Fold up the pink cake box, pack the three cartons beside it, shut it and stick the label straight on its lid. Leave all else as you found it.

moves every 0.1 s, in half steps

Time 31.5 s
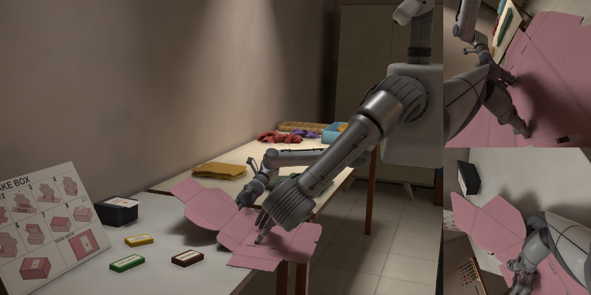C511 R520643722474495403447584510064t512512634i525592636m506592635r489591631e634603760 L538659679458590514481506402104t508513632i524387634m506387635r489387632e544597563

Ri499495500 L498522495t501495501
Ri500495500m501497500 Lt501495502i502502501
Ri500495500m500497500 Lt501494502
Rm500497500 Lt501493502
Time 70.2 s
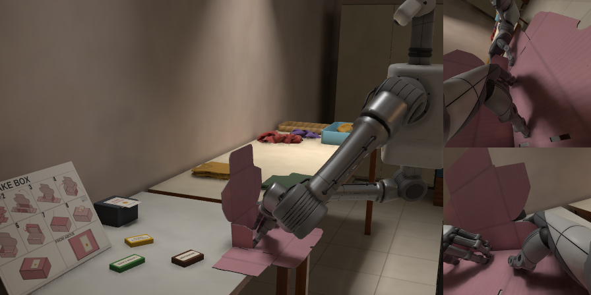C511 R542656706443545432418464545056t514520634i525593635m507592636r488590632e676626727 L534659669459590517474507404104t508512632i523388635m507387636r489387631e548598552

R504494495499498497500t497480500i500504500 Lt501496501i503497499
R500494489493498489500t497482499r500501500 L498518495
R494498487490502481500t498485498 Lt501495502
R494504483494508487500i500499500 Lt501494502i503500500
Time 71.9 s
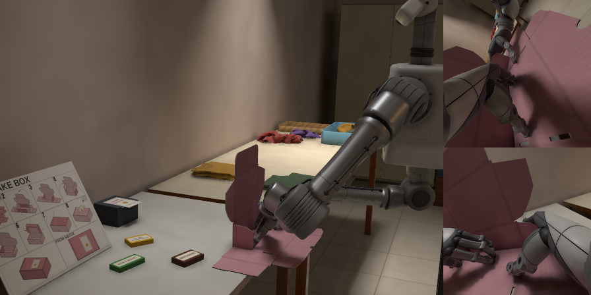C511 R543655703441546433419470551072t512507633i525597635m507594635r488590631e677629712 L534659669458589517475506403104t509510633i525386634m507387636r489387631e549598553

R493524495 L516474491505502504500i503509503e506494479
R496524494 L544460485509504516500t500497501i501507502
L574460479512506526500t499505499i498498500
R496524494 L595476474511508528500t499506498i497494498
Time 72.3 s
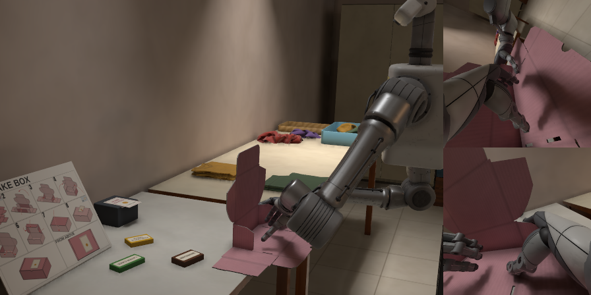C511 R543655703441546433419470551070t512509634i525597635m507594635r488590631e678630711 L546651665448582524470508405100t509506634i526392636m507387636r489387631e556601546

L604496473510508523500
L611510474509506521500t500503499
L611516474509506521500
L610518475509506521500
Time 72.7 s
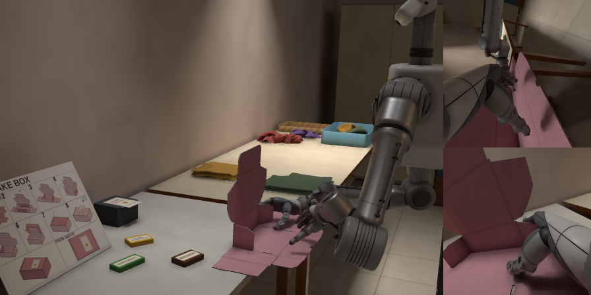C511 R543655703441546433419470551070t512510634i525597635m507594635r488590631e678629712 L569653660437571532464510407104t509510633i525388635m507387636r489387631e581611537

R493522495508502507500 L607522477508506518500e632520467
L594538482506506517500e631514477
L577550489505504515500e626510488
L549540495503504508500
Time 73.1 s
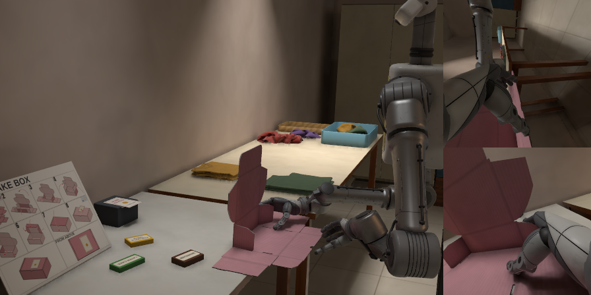C511 R543655703441546434420469551070t512510634i525597635m507594635r488590631e678629712 L588660656430562537460510409104t509510633i525388635m507387636r489387631e609614532

L522522498
L504510501
L497504501500500500500
hold
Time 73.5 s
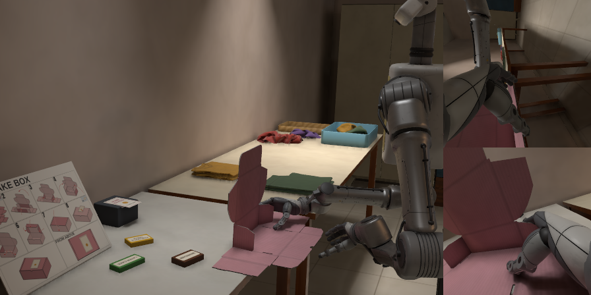C511 R543655703441546434420469551070t512510634i525597635m507594635r488590631e678629712 L590662656430561538459510409104t509510633i525388635m507387636r489387631e614614531

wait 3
L495502502
L492502503
L492502503
hold
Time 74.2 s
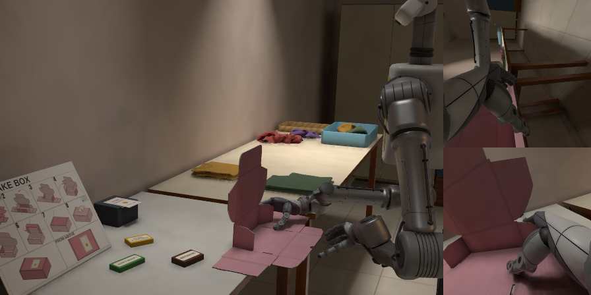C511 R543655703441546434420469551070t512510634i525597635m507594635r488590631e678629712 L589662656430561538459510409104t509510633i525388635m507387636r489387631e614615532

hold
L489544507
L481582510
L471576515
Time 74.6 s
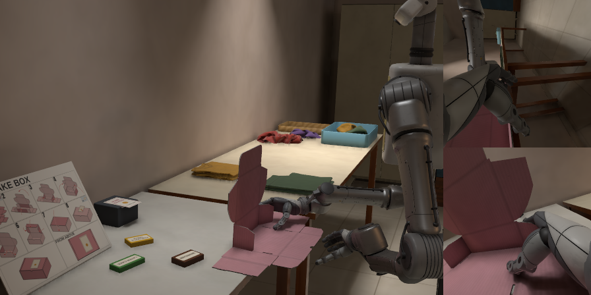C511 R543655703441546434420469551070t512510634i525597635m507594635r488590631e679629712 L587670657430561538459510409104t509510633i525388635m507387636r489387631e620617535

L462538516
R491522496 L465492514500500496500
L472456513497500490500
L477436509491502479500
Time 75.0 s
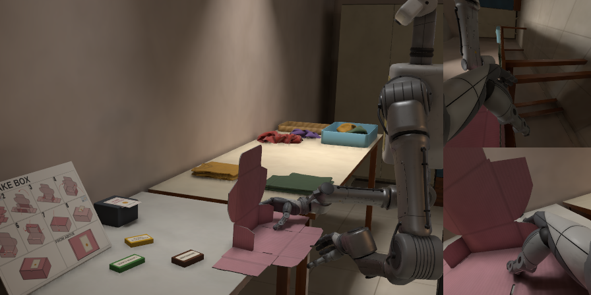C511 R543655703441546434420469551069t512511634i525598635m507594635r488590631e678629712 L581670660432563538460511409104t509510633i525388635m507387636r490387631e609618537

L475428510485502471500
L467432513483502466500
L459440517484502464500
L449448521483502461500r496500500
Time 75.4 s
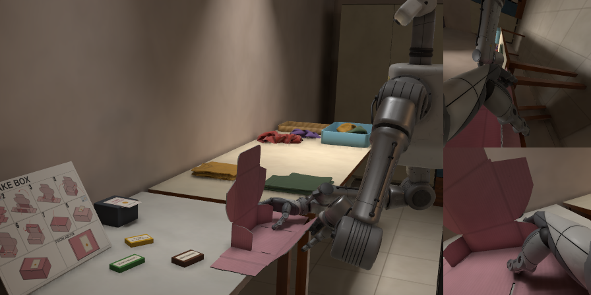C511 R543655703440546434420469551069t512512634i525599635m507595635r488590631e678629712 L576657662449580532459510409104t509510633i525388635m507387636r492386631e575610540

L439458526482502463500r495500500e350432550
L434470528481502465500
L431482529479500466500r495501501
L438492528476500472500
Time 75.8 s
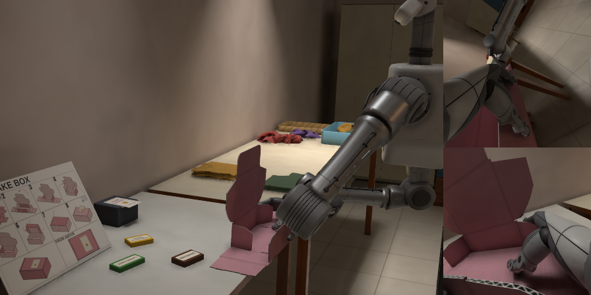C511 R543655703440546434420469551069t512512634i525599635m507595635r488590631e678629712 L565651667471593522459508409104t509510633i525388635m507387636r490386631e547595551

L448500523478498479500r495502501
L467500513485498488500
L485500499495498496500
L502498471506496507500r497502501
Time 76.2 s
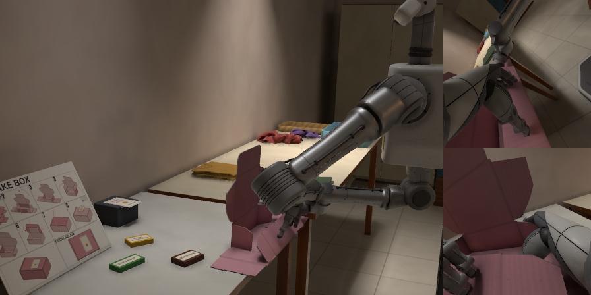C511 R543655703440546434420469551069t512512634i525599635m507595635r488590631e678629712 L559651669480597512458503409104t509510633i525388635m507387636r488386631e536586558

L514498441516496515500r498503501
L514502413519496518500r499504501
L508508396516496519500
L500514389512498519500r500503501
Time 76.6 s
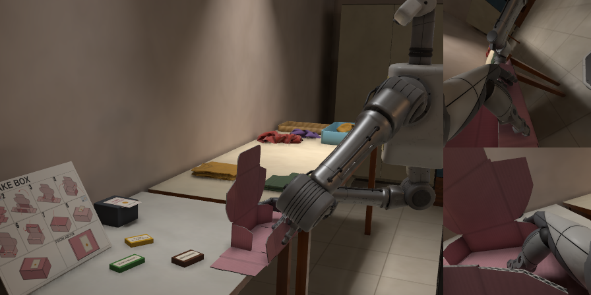C511 R543655703440546434420469551069t512512634i525599635m507595635r488590631e678629712 L560651653469592523460509409104t509510633i525388635m507387636r486387632e551588536

L495518389510498519500
L494520391509498516500r501501500
L492520392505498515500
L483520393499498504500r502498499
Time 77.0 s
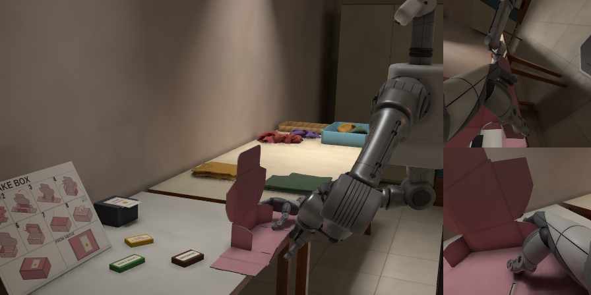C511 R543655703440546434420469551069t512512634i525599635m507595635r488590631e678629712 L559654630458586528460510409104t509510633i525388635m507387636r487389632e571580514

L473520396492500493500
L467518402487502484500
L468516415486502482500
L476510444490500486500
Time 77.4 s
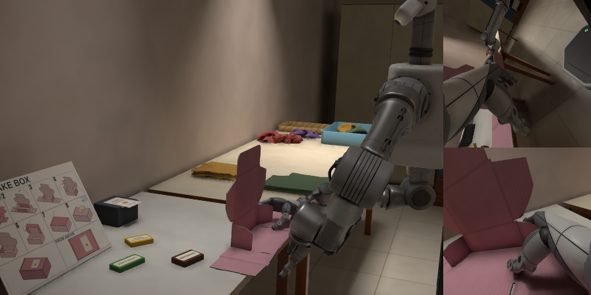C511 R543655703440546434420469551069t512512634i525599635m507595635r488590631e678629712 L553658608466591522459507409104t509510633i525388635m507387636r489387631e569562506

L488504474494500493500
L496500494
L497500501498500499500
hold
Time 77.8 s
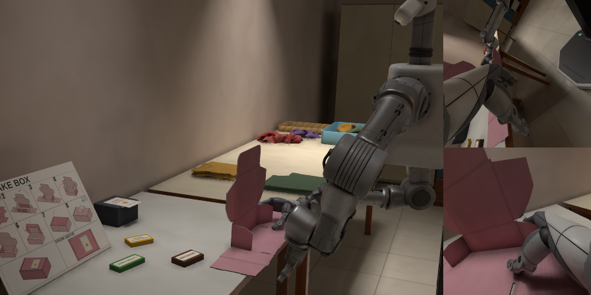C511 R543655703440546434420469551069t512512634i525599635m507595635r488590631e678629712 L552658604469593520460507409104t509510633i525388635m507387636r489387631e567559507

hold
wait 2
L501500503
L503500503
hold
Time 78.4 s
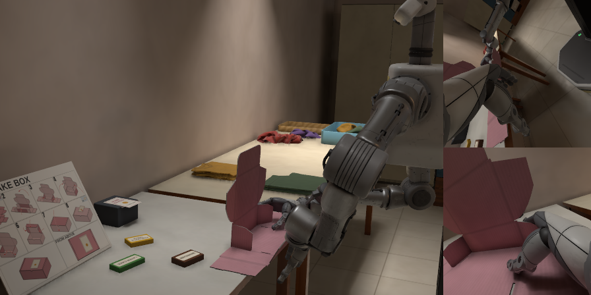C511 R543655703440546434420469551069t512512634i525599635m507595635r488590631e678629712 L552658604469593520460506409104t509510633i525388635m507387636r489387631e567559506

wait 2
R499520497r500501500
Rm500499500r500503500 L494498504
R501518498t499492500i500498501m500502500r500507500 L472490511
R502518501r500507500 L449484521499502497500
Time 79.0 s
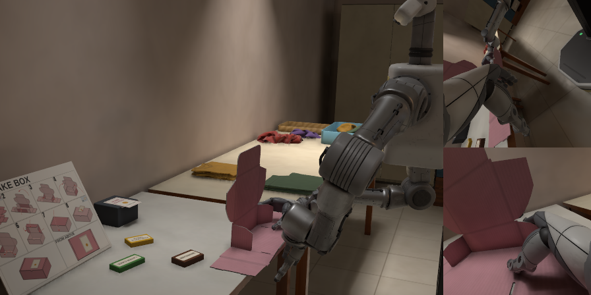C511 R543655703440546434420468551070t512513634i525601635m507597635r488595631e678629712 L548657606470593520460507409104t509510633i525388635m507387636r489387631e565558507

Rt498490500m500502500 L439480532497502492500
Rt498488500 L442478540493502485500
Rt498486500i500495501 L452476548491502479500
Rt498485499i501494500 L461474558490502477500
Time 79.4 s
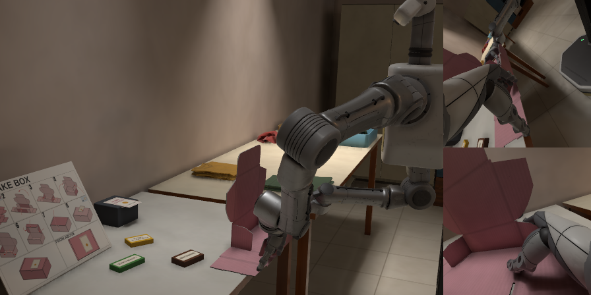C511 R543655703440546434420468551071t512512634i524600635m507598635r488598631e679629712 L538653614481597516459507409104t509510633i525388635m507387636r489388631e546548520

Rt497483499 L468476563488500476500
Rt497482499i501495500 L473478567487500478500r499498500
R503518499t497481499i500495501 L480482569489502479500
Rt497480498 L491488569491502479500r499499500
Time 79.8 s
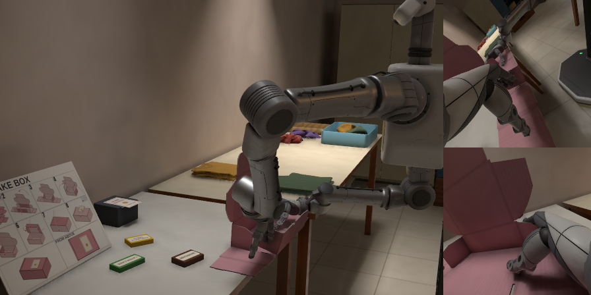C511 R543655703440545434420469551071t512511634i525598635m507598635r488598631e679629712 L533649628497600509459507409104t509510633i525388635m507388636r489386631e527536542

Rt497479497 L512494564492500486500
Rt497478497 L533500553497500492500m499498499r500501500
Rt497477497 L540502535m500499499
L537504521i500498499
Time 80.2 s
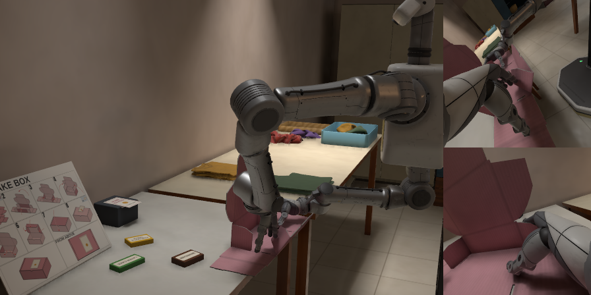C511 R542655703440545434420468552072t512510634i525597636m507598635r488598631e679629712 L538649637502600506459507409104t509510633i524389635m506387635r488387631e521537553

L530506511500500500500i501497499
Rt498488499i500499500m500499500r500498500 L521498506t500499501i501498500m500502501r500501500
Rt499492499r500495500 L504462501i501498499m500501500r501500500
Rt499493500 L491424496502496501500i501500500m500501500r500501500
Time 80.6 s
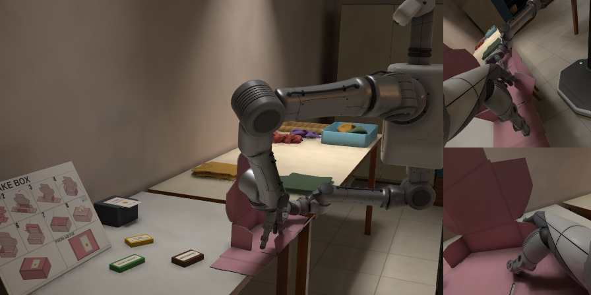C511 R543655703440545434420469551070t512512634i525599635m507597635r488594631e679629712 L541644638502600507459507409104t509509633i525388635m507388635r489387631e522537552

Ri500498500 L490418488509486504500r500499500
L496438477518478505500r500501500
L499468468521474506500i500501501
L500492466521474508500i499501501
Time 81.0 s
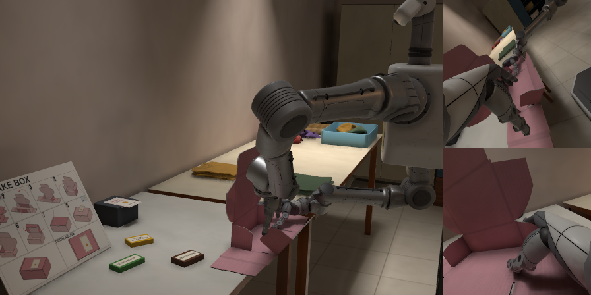C511 R543655703440546434420468551070t512513634i525600635m507597635r488593631e679629712 L540633633496598519474517405104t509509633i526388635m507388635r489388631e533536533

L502506467519476507500
L503512469519476507500e595582419
L503516469519476507500m500501500
L504520467519476507500
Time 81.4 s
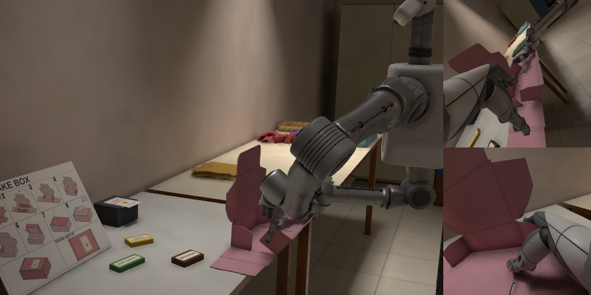C511 R543655703440546434420468551070t512513634i525600635m507597635r488593631e679629712 L541635627488595530489529405103t509509633i525390636m507389635r489388631e552552515

L503520469519476507500
L504520467521474508500t500499500i500499499
L505522464522472509500
L506526462522468510500r500501500
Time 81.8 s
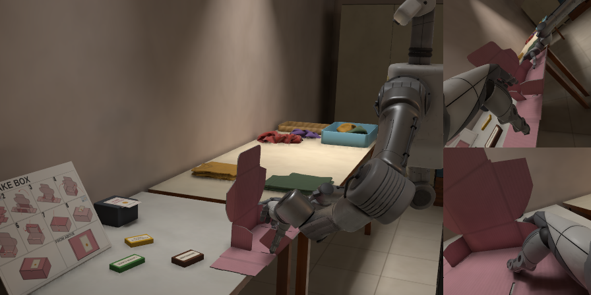C511 R543655703440546434420468551070t512513634i525600635m507597635r488593631e679629713 L541638620477588541505543410101t509508633i524393637m507389635r489388631e580571504

L506534466522466510500
L508542473522466510500i501496499m500501500
L512548481522468509500
L512550485522468509500
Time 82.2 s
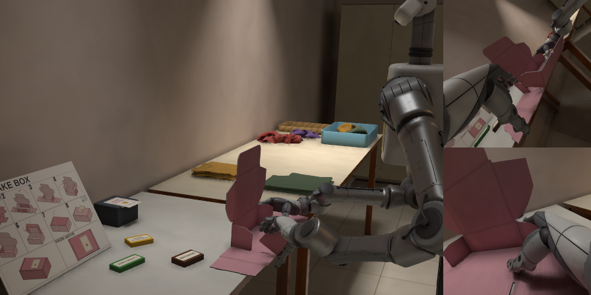C511 R543655703440546434420468551070t512513634i524600635m507597635r488593631e679629713 L542646615461578548522559422102t509508633i525390636m507390635r489389631e615592508

L511550487522468509500
L513550488522466509500t500499500m500501500r500501500
L515552489522466509500i500501500
L514550490522468509500
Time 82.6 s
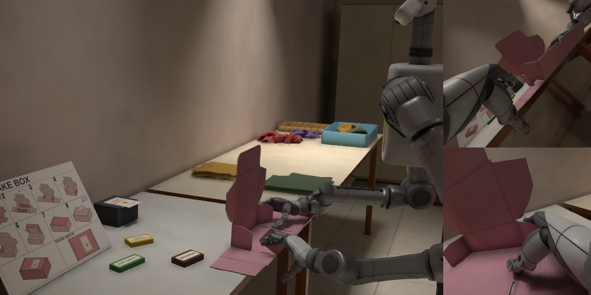C511 R543655703440546434420468551069t512513634i524600635m507597635r488593631e679629712 L544656612445567550534573441100t509507633i525391636m507390635r489390631e644607529

L512550492521470508500
L510550491521468508500m500501500r500501500
L510548491522468509500
L511546493522470509500t500499500i500501499
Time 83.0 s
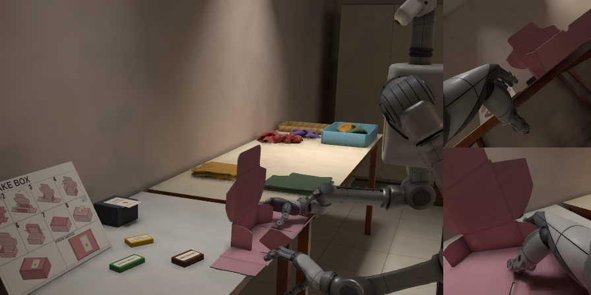C511 R543655703440546434420468551069t512513634i524600635m507597635r488593631e679629712 L546666609429554546540584463100t509507633i525391636m507391635r489391631e658615551

L508546495521472508500i500501500
L506538496516476504500
L503522497510486502500
L501510498504494501500
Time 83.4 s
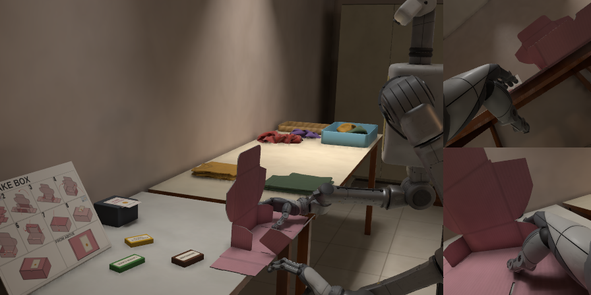C511 R543655703440545434420468551069t512513634i524600635m507597635r488593631e679629712 L547672608421546541541589478098t509506633i525392636m507391635r489391631e661618565

L500504500500498500500
hold
hold
L481534504
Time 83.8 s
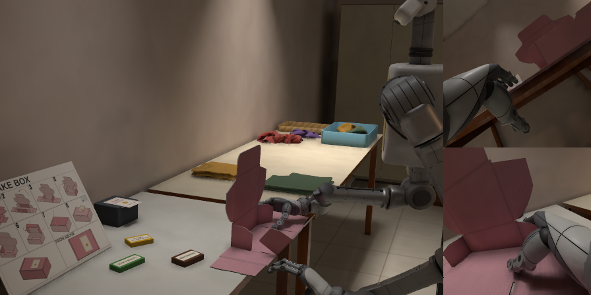C511 R543655703440546434420468551069t512513634i524600635m507597635r488593631e679629712 L547673608421546540541589478098t509506633i525392636m507391635r489391631e661618566

R497518501 L464562505
Rt498489499i500498500m500502500r500504500 L453552512
R497518501t499492499i500496500m500499500 L453524516499500497500
R497518501t498489499i500500501m500503500r500507500 L463492514
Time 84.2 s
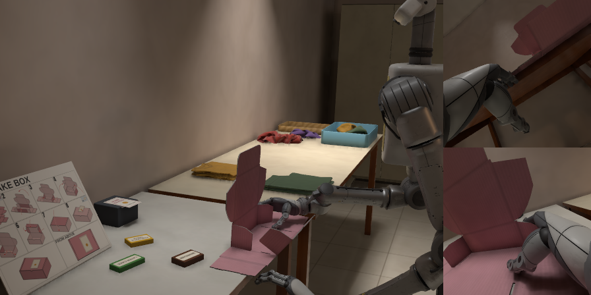C511 R543655703440545434420468551070t512512634i524599635m507597635r488597631e678629712 L538682610421547541541588478098t509506633i525392636m507391635r489391631e649624569

R497516503t498485500i501502501m500504500r500506500 L476464506
Rt497483500i501502501 L487446501
R497518501t497482499 L492444499
Rt497480498 L496460500
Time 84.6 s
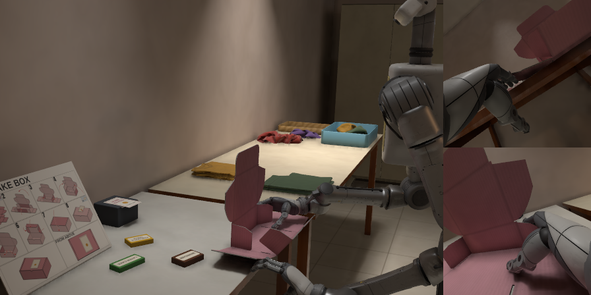C511 R542655703440545434420468551076t512510635i525602636m507602635r488602631e678629712 L536671610422547540542588478098t509506633i525392636m507392635r489391631e652622567

Rt497479497 L497480501m500499500
Rt497477496i500499500
Rt496476496
Rt496475495 Lm500498500
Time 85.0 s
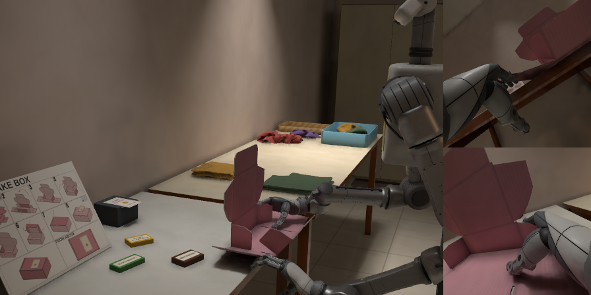C511 R542655703439545434420468552077t512509635i525602636m507602635r488602631e678629712 L536670610422547540542588478098t509506633i525392636m507392635r489391631e653622567

Rt496474495
Rt496472494 L497498501501500498500
R498522499t496472494i499499500 L497486501502508488500
R496522500t497480497i499500500m500499500r500499500 L499476502507518477500
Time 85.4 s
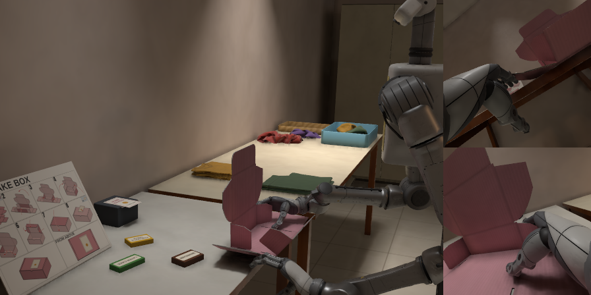C511 R541654704439545434420468552080t511506634i525601636m507602635r488602631e677629712 L536668610426551544546586478098t509506633i525392636m507392635r489391631e654621565

Rt498491499r500496500 L500470500508522473500
Rt499494499r500495500 L500472500507522471500
R498522499t499494499 L499470504507524471500
L498470506508524473500m499499500r500501500
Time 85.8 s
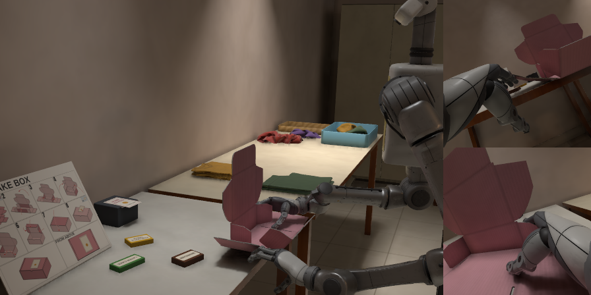C511 R542655704440545434420469551077t512508634i524602635m507601635r488597631e677629712 L537662611447561559559576473098t509506633i525393636m507391635r489391631e649616546

L500470506508522473500
L502470507507522471500m500501500
L502470507507522471500
L501470509508522473500t500499500i500500499
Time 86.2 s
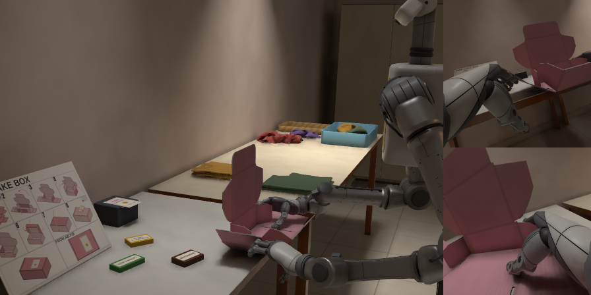C511 R542655704440545434420469551077t512508634i524602635m507601635r488597631e677629712 L539656612471566569569564467097t509506633i525393636m506392635r489392631e637608527

L500468511508524473500m500501500
L500468511506524472500
L499468513507522471500i500498500
L502468518508522473500t500501500i500497500
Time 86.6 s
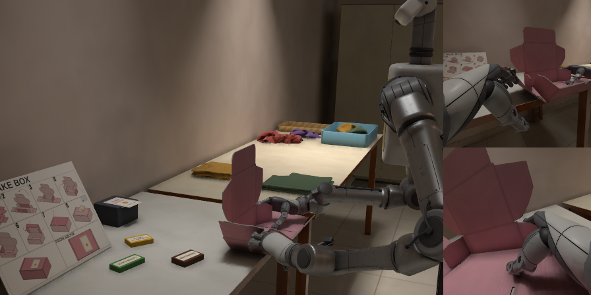C511 R542655704440545434420469551078t512508634i524602635m507601635r488597631e677629712 L541649615497566575575551458096t510505633i524394636m506392635r489392631e618597513

L509470527508518479500i501497500m500499500
L516472538505512487500t500501500i501497499r500499500
L524476556503502497500t500501500i501496499m500498500r500498500
R500520500 L531482570500490504500t500499500i501499500m500501500r500501500
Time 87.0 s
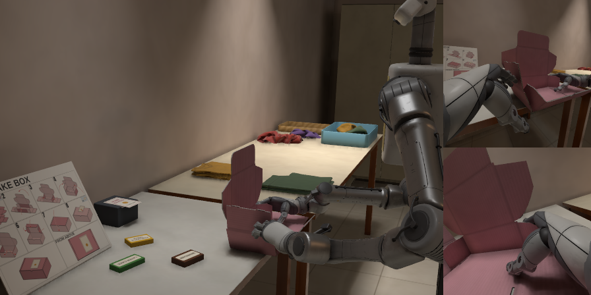C511 R542655704440546434420469551078t512508634i524602635m507601635r488597631e677629712 L545643624506563578576547456100t509506633i524390635m506391635r489390631e610594510

R503520499 L533488570499480504500t500499500m500501500r500501500
R503520499 L530492563497474501500i501502501
L519498541497480501500
L507500520500490500500i501502500
